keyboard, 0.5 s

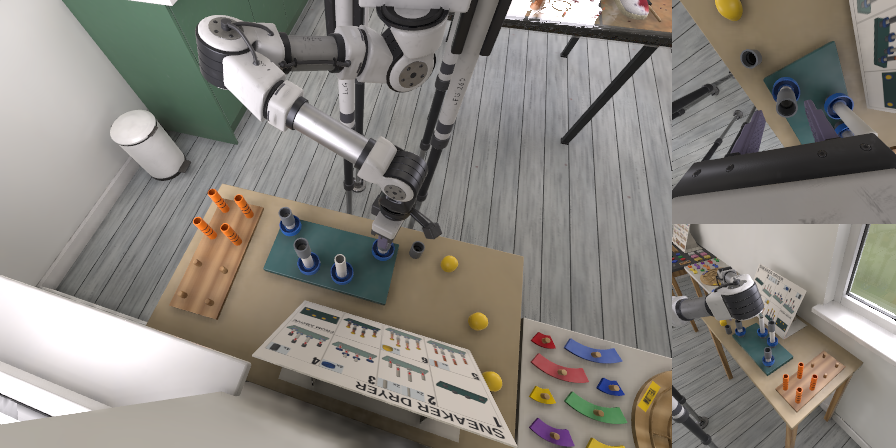R 86 652 288, 0 100 -1, -52 -1 -86, 56. Base. Camera 815, -5 90 43, 100 6 0

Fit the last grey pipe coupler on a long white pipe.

> d69 f52 w6
